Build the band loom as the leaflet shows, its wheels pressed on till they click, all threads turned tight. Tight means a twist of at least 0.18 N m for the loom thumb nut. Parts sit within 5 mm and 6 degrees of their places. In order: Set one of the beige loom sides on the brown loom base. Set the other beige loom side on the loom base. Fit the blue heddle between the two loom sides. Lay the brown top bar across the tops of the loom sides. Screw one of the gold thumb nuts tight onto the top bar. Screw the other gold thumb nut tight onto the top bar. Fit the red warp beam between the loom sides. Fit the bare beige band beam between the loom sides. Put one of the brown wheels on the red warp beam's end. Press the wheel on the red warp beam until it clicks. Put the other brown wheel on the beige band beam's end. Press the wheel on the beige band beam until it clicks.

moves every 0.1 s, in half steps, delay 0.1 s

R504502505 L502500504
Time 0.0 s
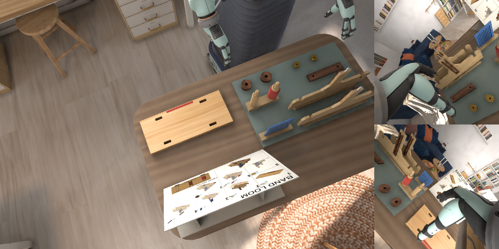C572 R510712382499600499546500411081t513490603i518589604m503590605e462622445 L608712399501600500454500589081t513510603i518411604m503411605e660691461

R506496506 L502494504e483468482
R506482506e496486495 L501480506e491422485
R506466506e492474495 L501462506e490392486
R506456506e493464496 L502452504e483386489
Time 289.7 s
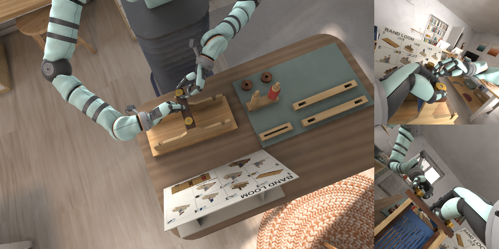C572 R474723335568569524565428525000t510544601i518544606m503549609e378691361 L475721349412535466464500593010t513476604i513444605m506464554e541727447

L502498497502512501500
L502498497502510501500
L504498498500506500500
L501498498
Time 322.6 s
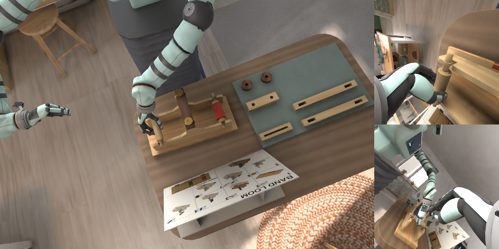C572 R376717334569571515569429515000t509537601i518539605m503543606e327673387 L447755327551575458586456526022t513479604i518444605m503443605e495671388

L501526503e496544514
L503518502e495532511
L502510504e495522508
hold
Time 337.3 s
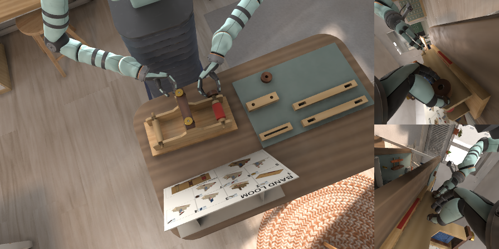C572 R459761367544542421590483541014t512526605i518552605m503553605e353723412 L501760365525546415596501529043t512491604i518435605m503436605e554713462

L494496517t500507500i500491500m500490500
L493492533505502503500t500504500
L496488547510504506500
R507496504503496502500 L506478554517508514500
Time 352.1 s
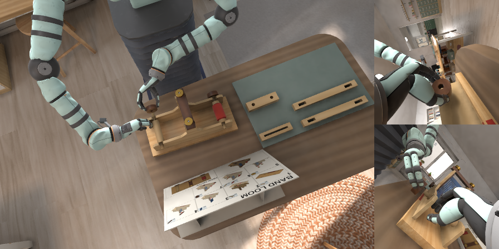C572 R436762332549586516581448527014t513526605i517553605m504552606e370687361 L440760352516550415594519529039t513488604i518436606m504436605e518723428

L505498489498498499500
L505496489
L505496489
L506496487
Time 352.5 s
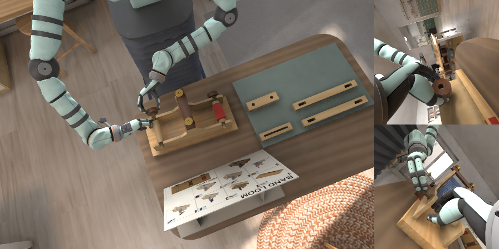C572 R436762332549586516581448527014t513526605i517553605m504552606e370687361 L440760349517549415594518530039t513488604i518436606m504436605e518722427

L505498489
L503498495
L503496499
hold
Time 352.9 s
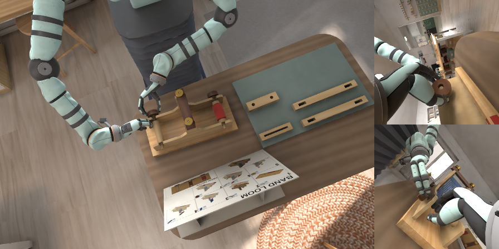C572 R436762332549586516581448527014t513526605i517553605m504552606e370687361 L441760347517549415594518530039t513488604i518436606m504437605e517722426

hold
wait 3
L503496502
hold
L502498504
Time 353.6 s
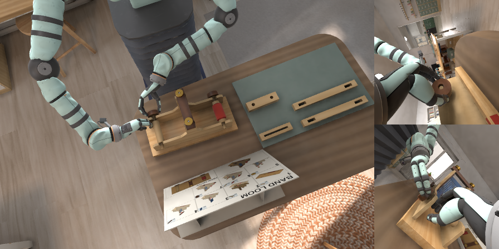C572 R436762332549586516581448527014t513526605i517553605m504552606e370686361 L441760347517549415594518530039t513488604i518436606m504437605e518722426

hold
hold
L501496503497500501500t501489499i499507499m500504500
Lt500496500i500502500m500501500
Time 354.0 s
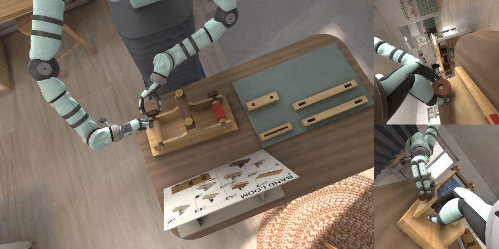C572 R436762332549586516581448527014t513526605i517553605m504552606e370686361 L442760347517549415594518530039t513488604i518436606m504437605e518722426

Lt500501500i500499500m500499500
Lt500501500
L500498512t500502500i500498500m500498500
L496498521502500501500t500502500i500498500m500497500
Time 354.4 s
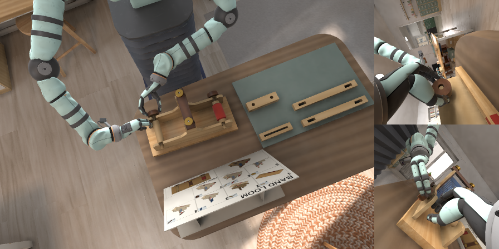C572 R436762332549586516581448527014t513526605i517553605m504552606e370686361 L441760347517548414594519529042t513489605i518434606m504435606e518722426

L494496527t500505500i500493500m500493500
L495496526m500493500
L497496515t500503500
hold
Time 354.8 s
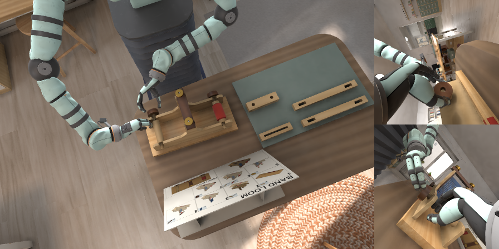C572 R436762332549586516581448527014t513526605i517553605m504552606e370686361 L440760352517549415594519530051t513493605i518429606m504430606e518723429

L501498503i499500500
hold
Lt500497500i499502500m500503500
L501498503498502499500t500491500i500507500m500509500
L501498503497504498500t500489500i500510500m500512500
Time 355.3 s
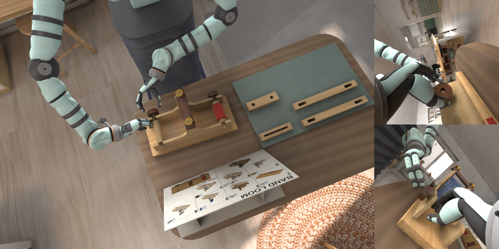C572 R436762332549586516581448527014t513526605i517553605m504552606e370687361 L440760352517549414594519529052t513493605i517428606m504429606e518724429

L501500506497506498500t500489500i500511500m500512500
L501500506497508498500t500490500i500512500m500513500
L501500506494510498500t500490500m500506500
L502500508492510497500t500496500i500507500m500506500
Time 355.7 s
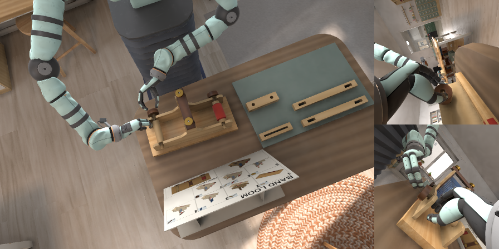C572 R436762332549586516581448527014t513526605i517553605m504552606e370687361 L440760353513546412595518524026t513481605i517441606m504444606e519723429

L502500508492510497500t500496500i500505500
L500500507494508498500t500498499i500503499m500502499
L501500503497506498500t500493498i500506498m500503498e505494492
L502498501498504499500t500498499i500501499m500501499e505494489
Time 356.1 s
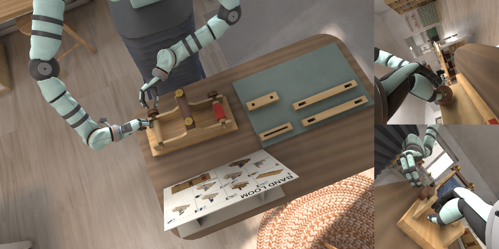C572 R436762332549586516581448527014t513526605i517553605m504552606e370687361 L440761354508542409597517516016t513476604i517448605m504447605e521723429

L503498499t500499500i500499500m500500501
L501498498m500499501
hold
L502496501
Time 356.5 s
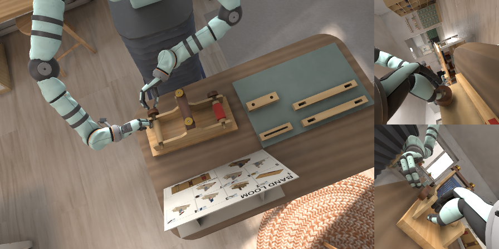C572 R436762332549586516581448527014t513526605i517553605m504552606e370687361 L440761353507541409597517515013t513474604i517448605m504448605e522722428

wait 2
L503498495
L505498489
R500496504 L507496485
R500496507 L506496483
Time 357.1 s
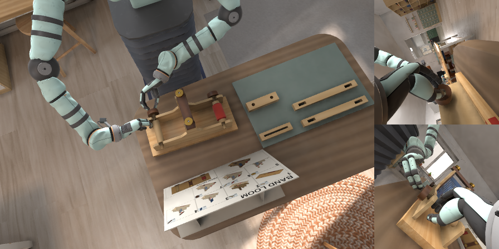C572 R436762332549586516581448527014t513526605i517553605m504552606e370687361 L440761352507541409597517515014t513474604i517448605m504448605e521721427

R499496509 L506498483
R497496512i501500500 L507496485
R497498515 L509496482
R497498515i501501500 L510498480t499498500i500501500
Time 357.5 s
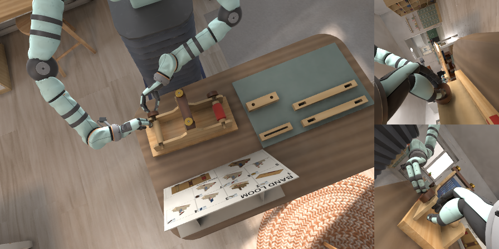C572 R435762333549586516581448527014t513526605i516552605m504552606e369686361 L441761349507541409597517515013t514474604i517448605m504448604e521721426

R501498510i502501500 L508498491t499492498i500504499m499502500
R502498504i503502500 L504498500t500487496i500508497m499504499
R503498499 L501498510t500486495i500509497m500505499
R503498499 L500498514t499506502i500496502m500499502
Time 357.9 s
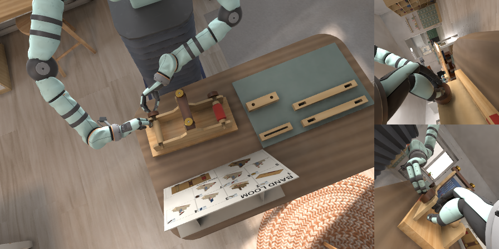C572 R436762333549586517581448526014t513526605i517552605m504552606e369686361 L441761349507541409597517515005t513468603i517451604m504449604e521721426

R502496501 L499498513
Li500494502
Lm500498500
Ri500500501
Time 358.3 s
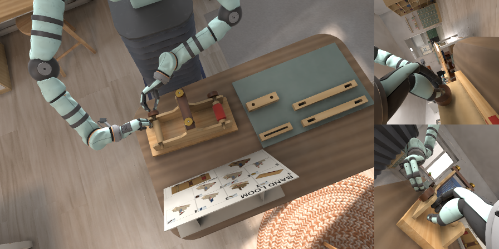C572 R436762333549586517581448527014t513526605i519553605m504552606e370687361 L441761351507541409597517515011t512472604i518448606m504448606e521722427

Rt500497500i500503501m500503500 L501496503t500503500i500498500m500498500
R497488501t500492500i500509501m500509500 L501494510t500508500i500493500m500493500
R492478497t500487500i499513500m500514500 L500492522t500513500i500488500m500488500
R483462494t500483500i499516500m500517500 L504478534t500517500i500484500m500484500e522496507
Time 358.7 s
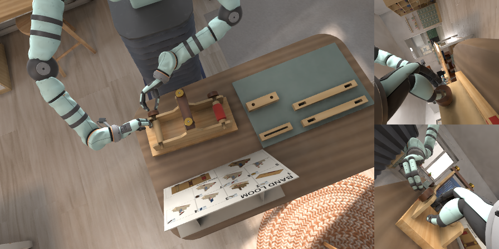C572 R435761332549586516581448527023t513522605i519558606m504557606e369686361 L440761352507541409597517515021t512477604i518444605m504444605e522722427

R475446491t500483500i499515499m500516499 L513458542t500518500i500483500m500483500
R470426491 L529436540
R468412491 L542420534
R468408494m500502500e463428498 L545418522
